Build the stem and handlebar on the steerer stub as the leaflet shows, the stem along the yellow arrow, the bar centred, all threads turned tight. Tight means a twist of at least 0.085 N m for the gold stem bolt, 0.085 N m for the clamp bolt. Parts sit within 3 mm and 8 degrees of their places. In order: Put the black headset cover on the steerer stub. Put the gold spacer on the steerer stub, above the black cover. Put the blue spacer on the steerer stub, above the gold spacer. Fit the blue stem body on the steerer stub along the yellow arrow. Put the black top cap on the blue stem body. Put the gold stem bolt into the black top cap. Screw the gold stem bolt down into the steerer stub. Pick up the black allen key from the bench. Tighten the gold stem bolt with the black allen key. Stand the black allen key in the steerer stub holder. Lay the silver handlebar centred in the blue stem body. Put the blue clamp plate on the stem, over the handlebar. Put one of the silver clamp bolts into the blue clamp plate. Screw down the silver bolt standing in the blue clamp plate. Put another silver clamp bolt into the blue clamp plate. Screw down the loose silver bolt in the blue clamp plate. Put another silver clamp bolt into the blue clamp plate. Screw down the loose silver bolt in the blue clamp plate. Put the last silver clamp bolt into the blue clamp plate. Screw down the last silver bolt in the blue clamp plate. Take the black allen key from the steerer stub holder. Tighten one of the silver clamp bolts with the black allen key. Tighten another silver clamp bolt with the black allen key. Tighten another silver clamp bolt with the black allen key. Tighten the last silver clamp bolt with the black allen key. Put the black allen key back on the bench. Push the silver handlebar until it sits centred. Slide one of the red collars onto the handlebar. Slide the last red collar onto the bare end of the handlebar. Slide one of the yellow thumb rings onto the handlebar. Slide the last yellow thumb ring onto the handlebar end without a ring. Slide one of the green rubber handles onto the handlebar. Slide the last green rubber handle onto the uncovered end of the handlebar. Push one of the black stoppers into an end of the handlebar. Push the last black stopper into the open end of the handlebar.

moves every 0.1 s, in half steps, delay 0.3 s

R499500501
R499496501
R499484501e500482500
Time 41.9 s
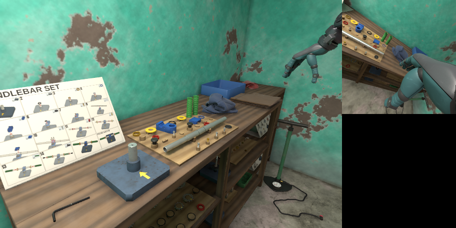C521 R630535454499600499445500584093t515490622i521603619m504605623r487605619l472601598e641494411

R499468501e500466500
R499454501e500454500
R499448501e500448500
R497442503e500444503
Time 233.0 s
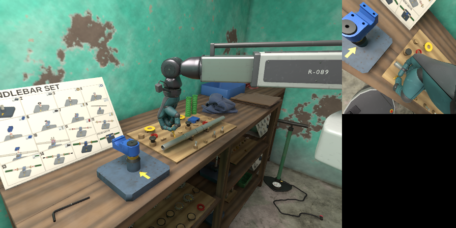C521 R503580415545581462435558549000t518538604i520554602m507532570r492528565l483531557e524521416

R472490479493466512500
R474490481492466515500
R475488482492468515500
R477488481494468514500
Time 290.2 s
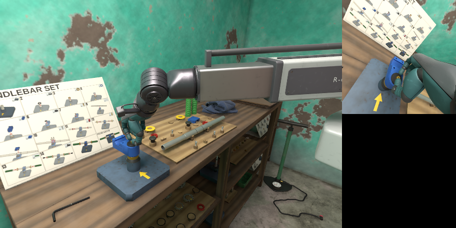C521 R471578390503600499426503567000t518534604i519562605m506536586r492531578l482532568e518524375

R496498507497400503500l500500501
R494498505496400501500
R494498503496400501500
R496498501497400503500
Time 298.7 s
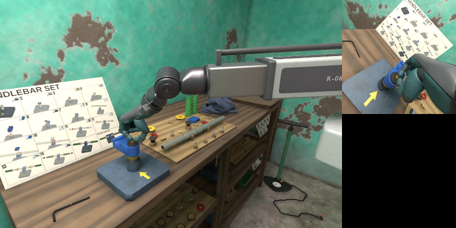C521 R471578390500600499411501546000t514538604i520555603m507532572r492529565l483531556e523525380

R500498503t501496500i500503501
Rt501495500i500504501
Ri500504501m500500502r500500501l500500502
Rt502499500i499504501m500502508r499501505l499500506
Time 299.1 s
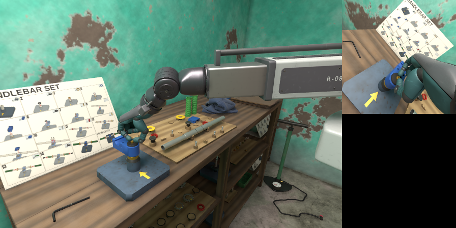C521 R471578390500600499411501546000t514536604i520556603m507532573r492529566l483531557e522525380

R500500503499494499500t503502500m500502509r499501506l499500509
R500500503499456499500m499503509l499500505
R498500504499416499500m499503507r500501503l500501507
R498498507500398500500r500501503l500501506
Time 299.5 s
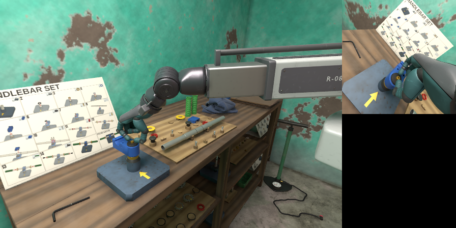C521 R471578390501600499411501545000t515532604i519561604m507532577r492529569l483531560e523525380

R496498507499394501500r500501503
R496498504496394501500r500501503l500501504
R494498503496394501500m500501501r500501503
R494498500497394500500
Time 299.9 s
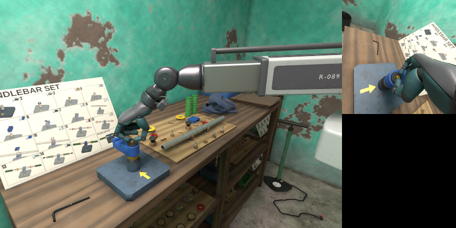C521 R470578390502600500403502475000t517534604i519562605m506536586r492531575l482532568e520525397

R494498500497400500500
R497498503496438498500
R500500503496478498500
R503500503499496499500
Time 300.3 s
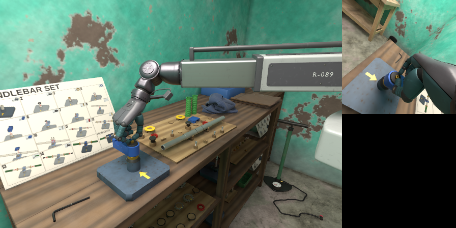C521 R469577389500600500449500414000t517534604i519562605m506536586r492532578l482532570e504525410

hold
R500496503
R500478503
R501460501
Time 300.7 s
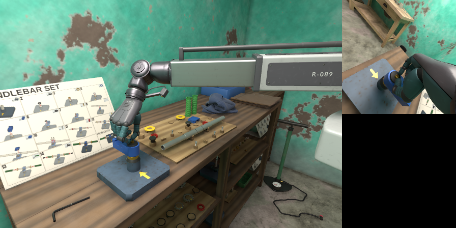C521 R469577390501600499458499409000t517534604i519562605m506536587r492532578l482532570e502525411

R501454501
R500460503
R500476503
hold
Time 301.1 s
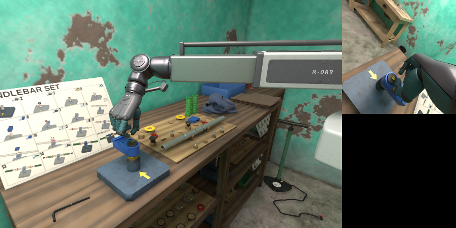C521 R469570390501600499458500409000t517534604i519562605m506537587r492532578l482532570e502519411

hold
hold
B498502500
B493509500
B486518500
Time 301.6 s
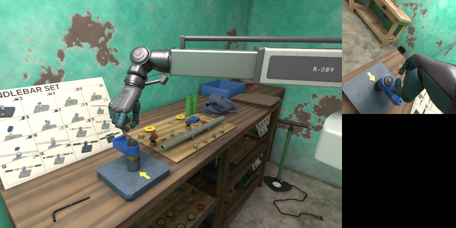C521 R469567390501600499458500409000t517534604i519562605m506537587r492532578l482532570e501516411

B480525500
B477530500
B476532500
B477529500
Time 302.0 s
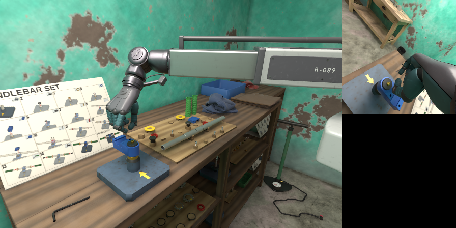C521 R467568383501600499458499409000t517534604i519562605m506537587r492532578l482532570e498516403

B481524501
B487517501
B493508500
hold
